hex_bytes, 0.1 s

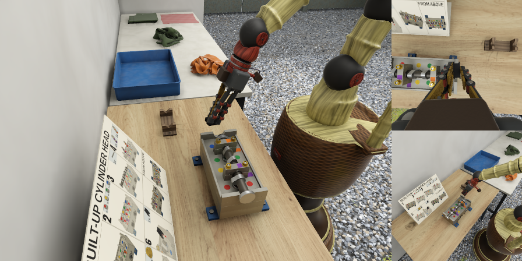R 66 475 667, -35 93 -9, -28 -1 96, 18. Base. Camera 659, 1 63 78, 100 -1 0

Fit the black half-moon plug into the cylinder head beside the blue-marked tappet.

79B7FC8337E57D4844FFF800800800
